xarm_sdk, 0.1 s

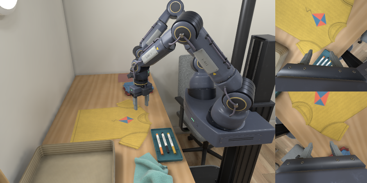R 407 -293 928, -1 0 -100, 88 -47 -1, 59. L 427 -38 935, 0 0 -100, -87 -50 0, 60. Base. Camera 518 886 1473, -7 -89 -44, -100 9 -2
right.set_servo_cartesian([407.0, -292.7, 927.6, -179.6, 0.5, 62.1])
right.set_gripper_position(455)
left.set_servo_cartesian([427.1, -38.0, 935.2, -179.8, 0.2, -60.1])
left.set_gripper_position(460)
base.move(0.0, 0.0, 0.0)

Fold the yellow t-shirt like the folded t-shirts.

right.set_servo_cartesian([416.6, -281.9, 892.6, -179.9, -0.1, 70.1])
right.set_gripper_position(416)
left.set_servo_cartesian([425.7, -31.5, 897.5, -179.9, 0.2, -68.1])
left.set_gripper_position(422)
base.move(0.1, -0.1, 0.0)
